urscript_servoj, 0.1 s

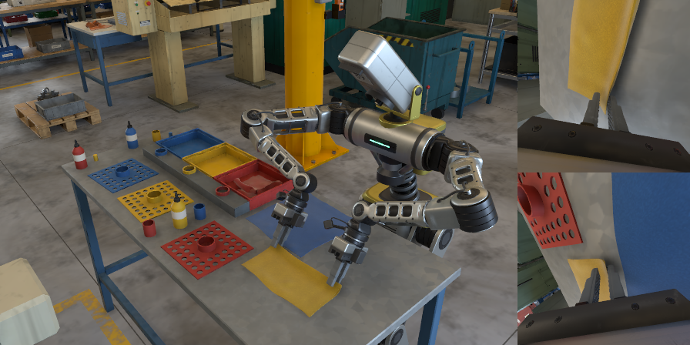R joints 95 33 -115 122 -136 73 12, 448 -104 23, 57 0 -82, -82 0 -57, 16. L joints 98 39 -119 124 -136 69 10, 450 131 25, 57 -1 -82, -82 0 -57, 16. Torso joints 375. Base. Camera 1218 782 904, -55 -69 -47, -77 64 -4
servoj([1.6518, 0.5813, -2.0117, 2.1331, -2.3733, 1.2689, 0.2173]) # right
rq_move(219) # right
servoj([1.7067, 0.6731, -2.0728, 2.1674, -2.3780, 1.1958, 0.1785]) # left
rq_move(219) # left
set_torso([0.375])
set_base([0.000, 0.000, 0.0000])

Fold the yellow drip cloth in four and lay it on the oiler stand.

servoj([1.6852, 0.5831, -2.0224, 2.1664, -2.3547, 1.2776, 0.2369]) # right
servoj([1.7278, 0.6812, -2.0717, 2.1990, -2.3646, 1.2112, 0.1864]) # left
set_torso([0.373])
